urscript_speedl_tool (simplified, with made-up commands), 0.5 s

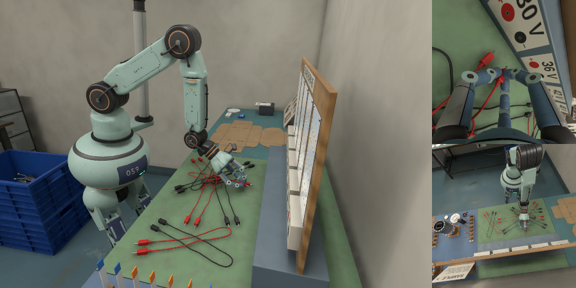R 99 519 813, 72 63 -29, -3 -39 -92, 6, tips 0 -13 146, 6 3 143, -11 9 146. Base. Camera 556, 0 40 92, 100 1 0

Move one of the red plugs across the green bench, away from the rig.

speedl(in_tool([0.004, 0.055, -0.074, -0.49, -0.18, 0.40]), a=5)
rq_move(239)
set_thumb([0.000, 0.024, -0.017])
set_index([-0.029, -0.017, -0.025])
set_middle([0.030, -0.018, -0.027])
set_base([0.000, 0.000, 0.000])
